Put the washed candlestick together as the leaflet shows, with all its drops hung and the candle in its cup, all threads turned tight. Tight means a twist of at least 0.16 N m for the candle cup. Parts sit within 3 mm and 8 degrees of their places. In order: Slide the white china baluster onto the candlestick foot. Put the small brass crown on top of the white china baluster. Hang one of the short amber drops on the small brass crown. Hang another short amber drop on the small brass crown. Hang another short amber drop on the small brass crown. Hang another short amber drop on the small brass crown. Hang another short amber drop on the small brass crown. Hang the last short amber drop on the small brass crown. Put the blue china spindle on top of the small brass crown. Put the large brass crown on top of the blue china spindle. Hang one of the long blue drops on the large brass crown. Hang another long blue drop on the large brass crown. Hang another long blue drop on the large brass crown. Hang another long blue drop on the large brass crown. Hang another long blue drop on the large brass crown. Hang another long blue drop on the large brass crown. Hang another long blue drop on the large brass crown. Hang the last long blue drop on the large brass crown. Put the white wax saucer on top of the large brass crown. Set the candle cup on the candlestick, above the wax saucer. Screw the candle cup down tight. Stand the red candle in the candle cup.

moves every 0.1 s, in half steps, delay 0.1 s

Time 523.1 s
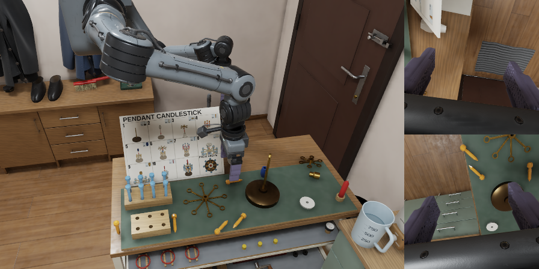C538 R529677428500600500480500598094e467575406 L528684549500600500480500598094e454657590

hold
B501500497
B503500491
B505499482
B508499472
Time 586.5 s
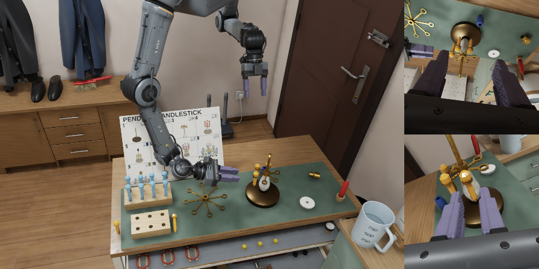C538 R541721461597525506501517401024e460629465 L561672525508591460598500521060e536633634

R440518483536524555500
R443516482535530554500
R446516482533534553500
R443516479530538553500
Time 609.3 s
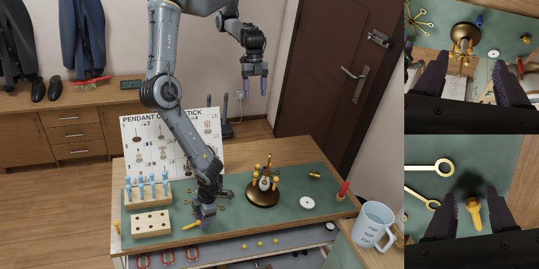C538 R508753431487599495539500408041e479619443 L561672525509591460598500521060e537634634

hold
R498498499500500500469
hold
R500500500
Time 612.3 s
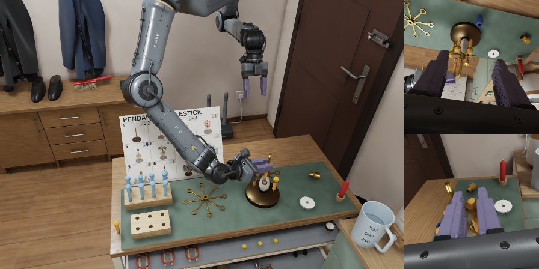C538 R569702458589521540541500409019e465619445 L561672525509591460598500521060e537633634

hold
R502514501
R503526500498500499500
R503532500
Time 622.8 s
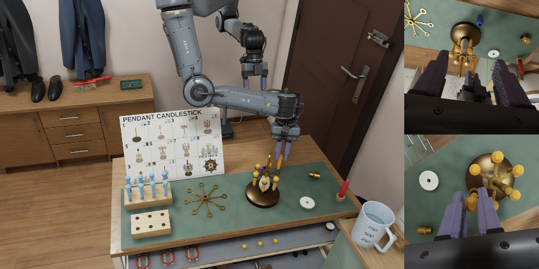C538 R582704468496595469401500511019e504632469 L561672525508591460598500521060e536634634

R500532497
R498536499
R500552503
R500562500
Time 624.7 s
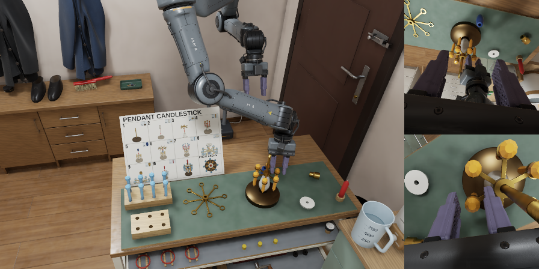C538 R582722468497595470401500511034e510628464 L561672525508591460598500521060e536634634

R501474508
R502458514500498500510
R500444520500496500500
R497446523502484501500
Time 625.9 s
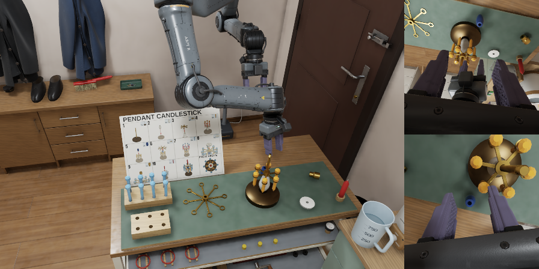C538 R578708481517597481421502439044e501624452 L561672525508591460598500521060e536634634

R479540537496434492500
R477556537496438492500
R475576539495446494500
R482576534495462494500
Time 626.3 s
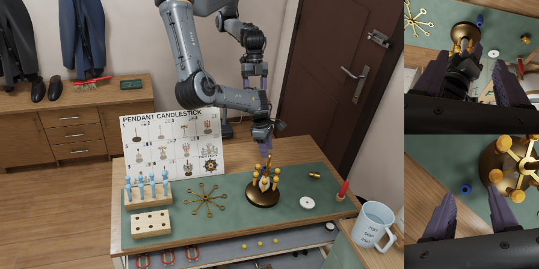C538 R573717490528595489461501408044e503617444 L561672525508591460598500521060e537634634

R486560525498482493500
R492536511500494497500
R498516503
hold
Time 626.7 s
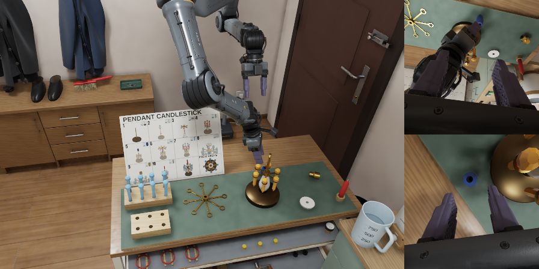C538 R570730495533594492478500402044e507619448 L561672525508591460598500521060e537634634

R500500500
hold
hold
R502500501
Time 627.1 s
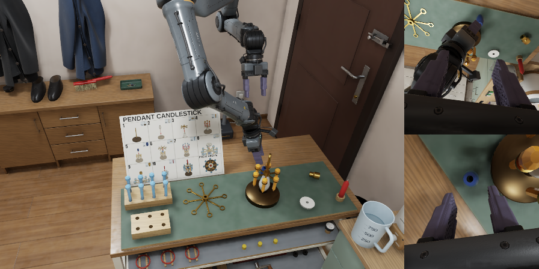C538 R570731495533594492478500402044e507619448 L561672525508591460598500521060e536634634

hold
R500500503
hold
hold
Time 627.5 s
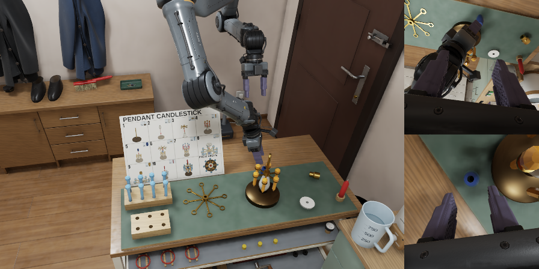C538 R570731495533594492478500402044e507620448 L561672525508591460598500521060e536634634

hold
hold
R500498500500498500500
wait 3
R498482493504508498516
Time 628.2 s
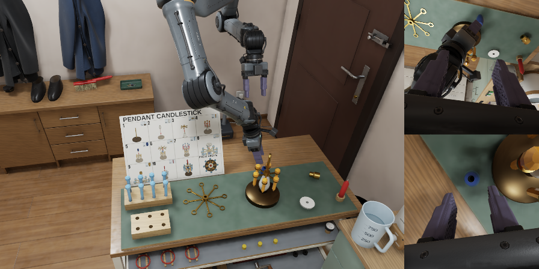C538 R570730495533594493479500402044e507619448 L561672525508591460598500521060e536634634

R495462486511518496500
R493452482521534496500
R494452485532550494500
R495454486539558495500
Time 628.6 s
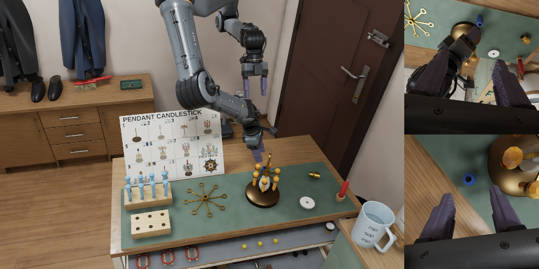C538 R569722493535594497460512409060e498617441 L561672525508591460598500521060e536634634

R494460488541560496500
R497462490541560499500
R496466492542558501500
R497466490542558501500
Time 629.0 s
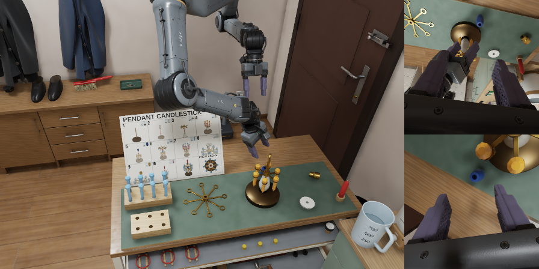C538 R568714491538592508429535438060e488615438 L561672525508591460598500521060e536634634

R496468492542560504500
R498468493542558507500
R499468492544558508500
R496466492544556511500
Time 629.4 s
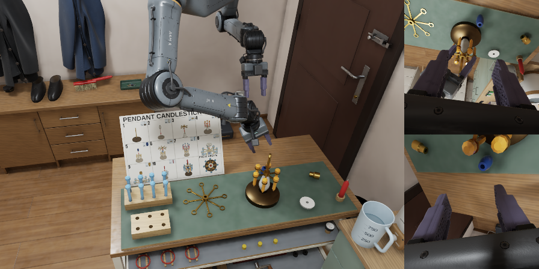C538 R567707489542589519411544488060e478614437 L561672525508591460598500521060e536634634

R494466491545554514500
R497464490545556514500
R496460489545554517500
R494454488545552517500
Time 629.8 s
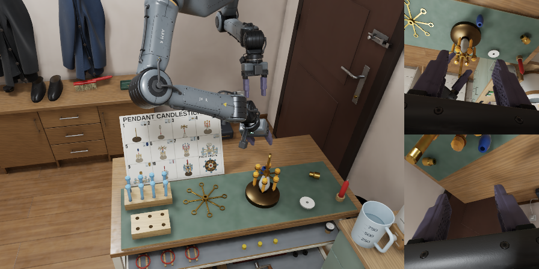C538 R566699487544585530414531541060e472611435 L561672525508591460598500521060e536634634

R494450485542548517500
R494452485532534514500
R495456486518520509500
R497474490
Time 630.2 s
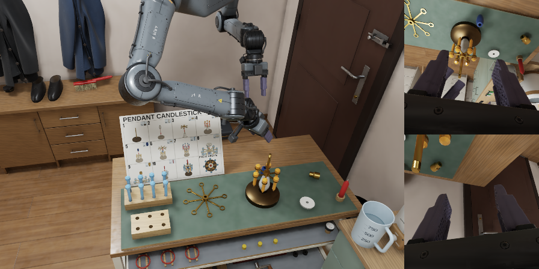C538 R565688484546580539432504573060e466607433 L561672525508591460598500521060e536634634

R498494499502502501500
R502500501
hold
hold
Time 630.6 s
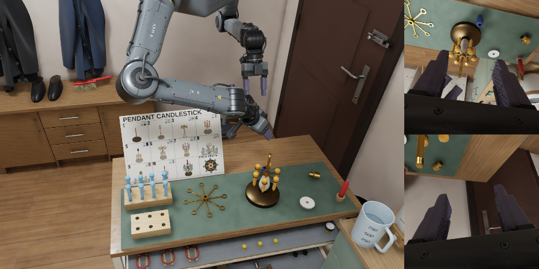C538 R564685483547579540435500576060e465605432 L561672525508591460598500521060e536634634

hold
B500497496
B500490483
B501480466
B501470452
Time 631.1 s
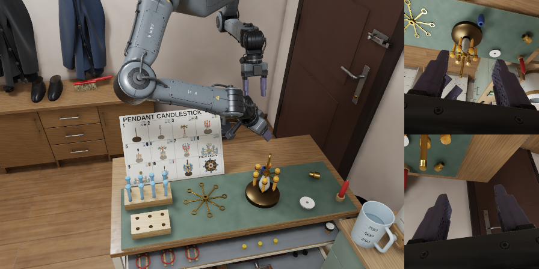C538 R562685480547579539436500577060e461605431 L560672523508591460598500519060e537634632

B501464441
B501462436
B501462437
B500466443
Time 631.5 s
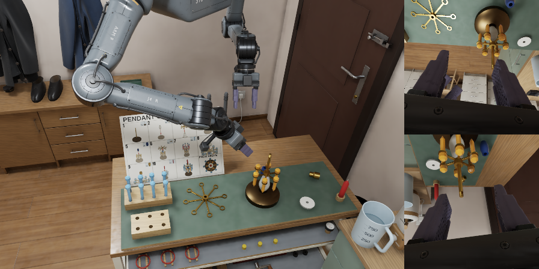C538 R541685458553579530450500587060e434605427 L546672500501591459600500502060e543634612

B500473454
B501482470
B501492487
hold
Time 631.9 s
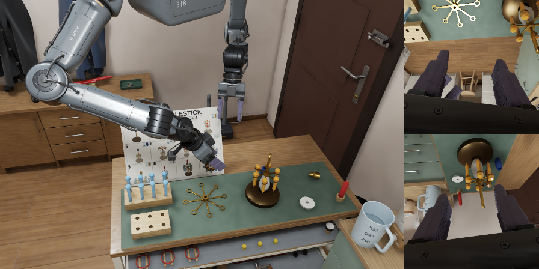C538 R520685443557579522463500593060e410605428 L531672484495591460599500488060e544634595

hold
hold
hold
hold
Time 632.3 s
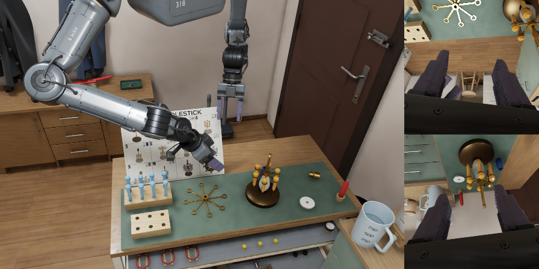C538 R520685443557579522463500593060e410605428 L532672484495591460599500487060e544634595

L515514506500500500483
L535532517501502498500
L556554532503510492500
L575572540505518486500
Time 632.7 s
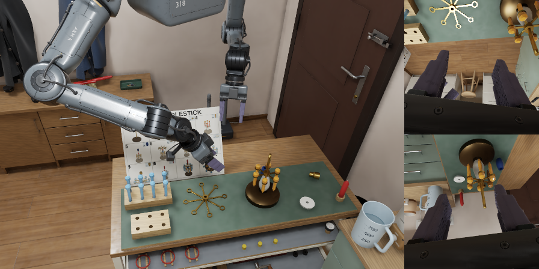C538 R520685443557579522464500593060e410605428 L535675486495592460599500487060e539633597

L589582545507526480500
L591584549510532477500
L595584550512538474500
L594584548515542471500
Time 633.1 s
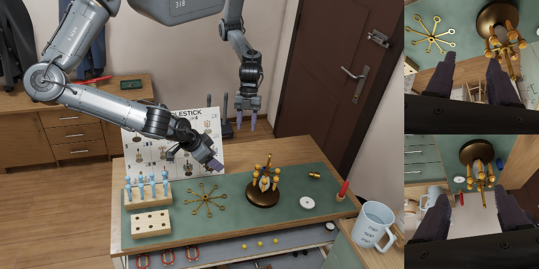C538 R520685443557579522464500593060e409605428 L553692495500594466594488468043e541631602

L592584547516544472500
L593584550518544473500
L591584549518542476500
L591582549517538480500
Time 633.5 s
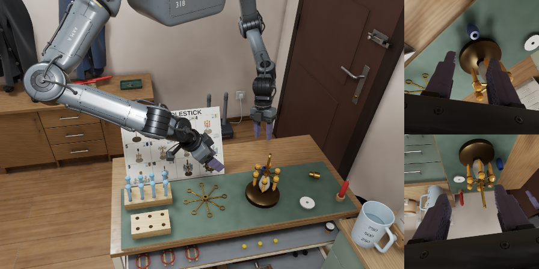C538 R520685443557579522464500593060e409605428 L574711506511596475574475437043e563627603

L588580546514530485500
L583576543511522488500
L563558533508512493500
L542538521
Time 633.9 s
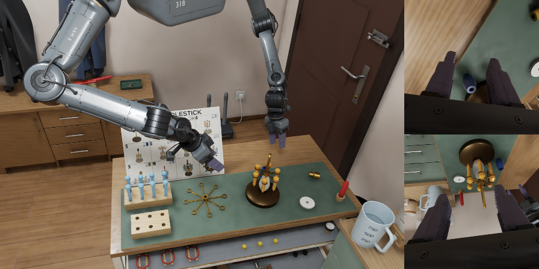C538 R520685443557579522464500593060e409605428 L594730516518597483553476419043e575625598

L519520512500500500500
hold
hold
hold
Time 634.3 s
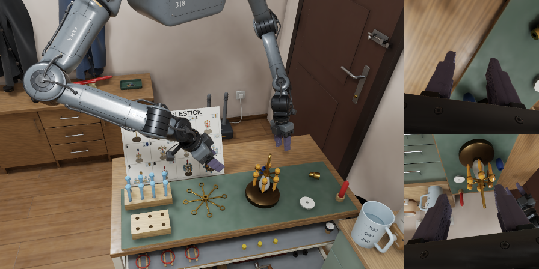C538 R520685443557579522464500593060e409605428 L599735519518597483552476418043e576625597

L484498488501504498500
L468496473504512495500
L449492459510530490500
L439490449516548482500
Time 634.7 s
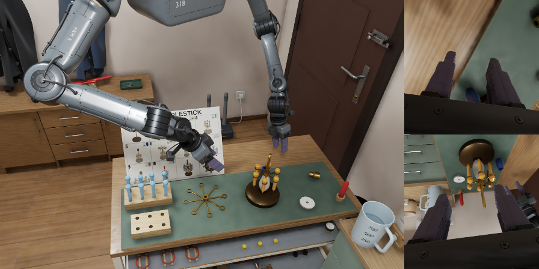C538 R520685443557579522464500593060e409605428 L595734515520597484545477414043e576626595

L437490447521556478500
L439492451524560481500
L440492450524558481500
L439490449523552483500
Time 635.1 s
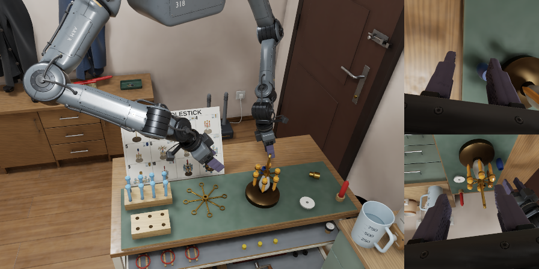C538 R520685443557579522464500593060e409605428 L581732504528595490501489401043e579628585

L444492455516534489500
L461494468508516496500
L481498486504506498500
L494500495
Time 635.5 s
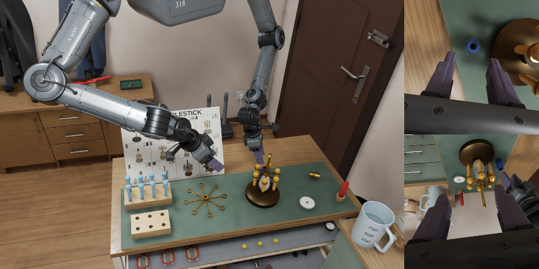C538 R520685443557579522464500593060e409605428 L570730495533594492478500402043e579630572

hold
hold
L506516499
L512536497
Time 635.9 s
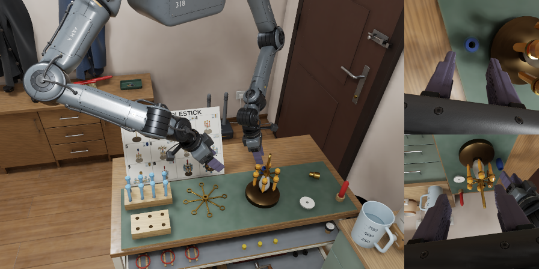C538 R520685443557579522464500593060e409605428 L570731495534594492478500402043e579630571

L519554494
L522564494499502502500
L520558497
L517546498
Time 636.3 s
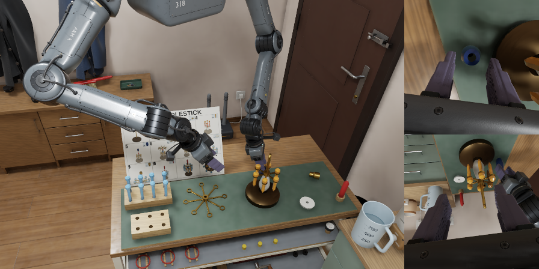C538 R520685443557579522464500593060e409605428 L574743494533594492477500403043e576632565

L512534497
L508524499
L503512500
hold
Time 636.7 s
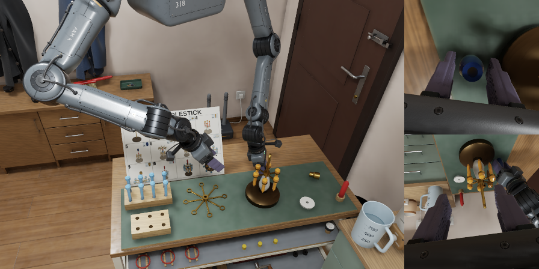C538 R520685443557579522464500593060e409605428 L577750494533594492477499403043e573633559

L500500500
L500500500500500500478
hold
hold
hold
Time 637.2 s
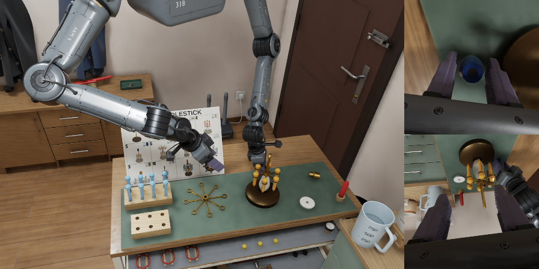C538 R520685443557579522464500593060e409605428 L577750494533594492477499403033e572633559

hold
hold
hold
L500500500500500500490
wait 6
L500482500
L500460500
L502438501
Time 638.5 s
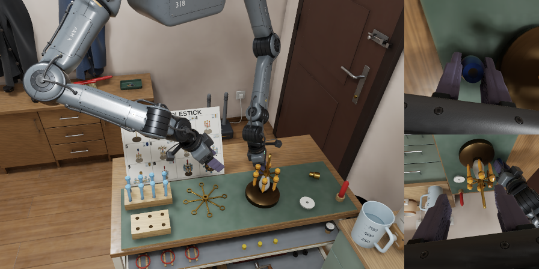C538 R520685443557579522464500593060e409605428 L577749493533594492477499403028e573633560

L501418498502498501500
L500398493502494501500
L498382486500492500500
L496376479500490500500
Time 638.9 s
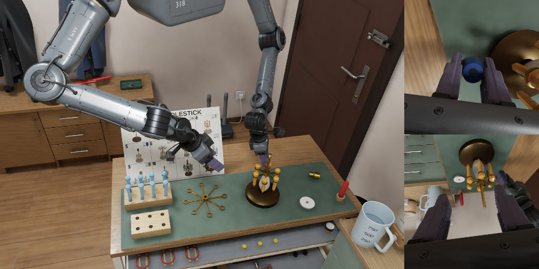C538 R520685443557579522464500593060e409605428 L577731493532594493479499402028e580630570

L496376472502484501500
L495378461502478501500
L491384453503472500500
L489396439501464498500
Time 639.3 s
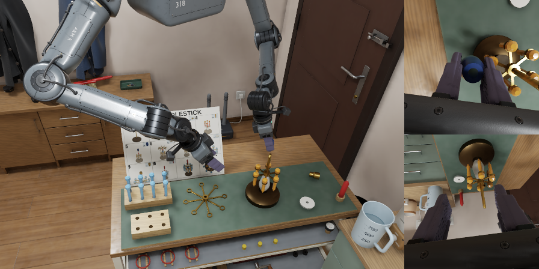C538 R520685443557579522464500593060e409605428 L576704487532595496490499400028e573632575

L486412429501458498500e462516414
L486448429501460498500e482504408
L486488439501466498500
L493518462501478498500
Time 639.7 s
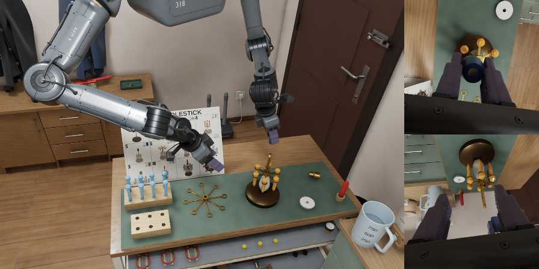C538 R520685443557579522464500593060e409605428 L573686473532594507519500402028e564636559

L496532482500490500500
L498526496
hold
hold
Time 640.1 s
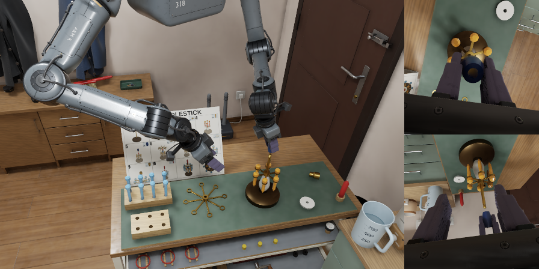C538 R520685443557579522464500593060e409605428 L572691468532594511530501404028e564635552

hold
L501506498498500499500
L501514496
L500516497
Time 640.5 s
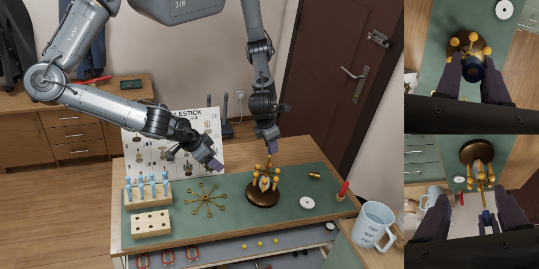C538 R520685443557579522464500593060e409605428 L572692467533594510529500404028e564635552

L501516498
L500522500
L500530500
L500548500
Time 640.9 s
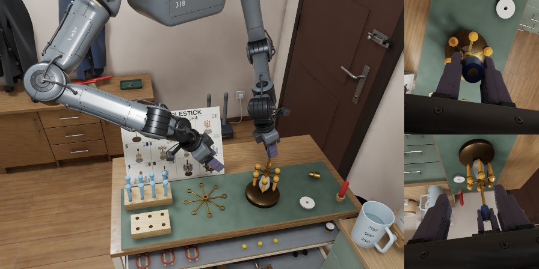C538 R520685443557579522464500593060e409605428 L572696467533594510529500404028e564635551

L500568500
L500576500
L500572500
L500548500
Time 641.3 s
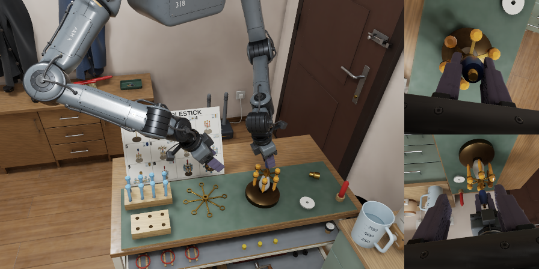C538 R520685443557579522464500593060e409605428 L572711467533594510529500404028e565634548

L500524500
hold
hold
hold
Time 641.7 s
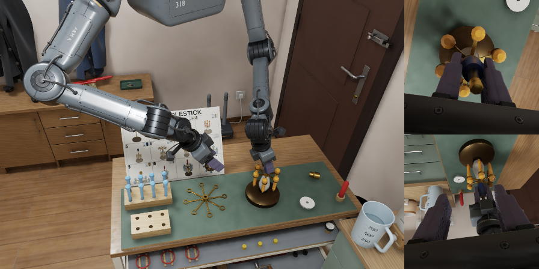C538 R520685443557579522464500593060e409605428 L572716467533594510529500404028e565634546

L500500500
L500500500500500500515
hold
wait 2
L498498499
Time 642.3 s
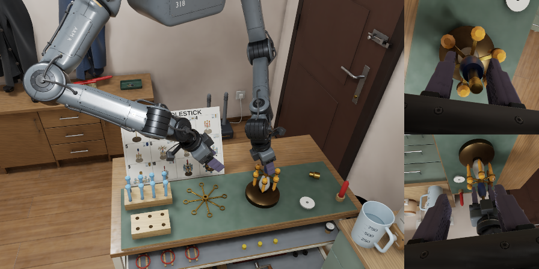C538 R520685443557579522464500593060e409605428 L572716467533594510529500404043e565634546

L494482498
L488464496500500500517
L484450495
L478438493
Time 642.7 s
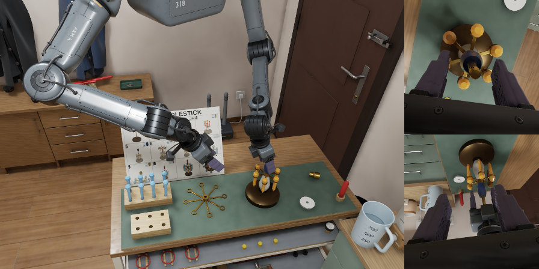C538 R520685443557579522464500593060e409605428 L570711467533594510529500404060e564634547

L475428493
L478426499500500500500
L497442520
L521462548
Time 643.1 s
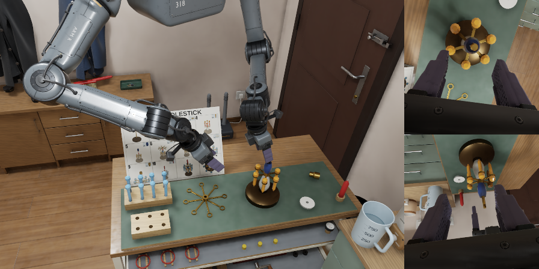C538 R520685443557579522464500593060e409605428 L565695466532594509529499404060e563635549

L546482575502502501500
L563498593
L570510600
L571516599501502498500
